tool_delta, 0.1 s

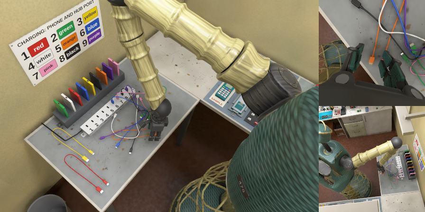R 50 1070 521, -8 100 -1, -6 0 100, 52. Camera 1117, 6 84 53, 100 -7 0

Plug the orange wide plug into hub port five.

R499502505500500499475
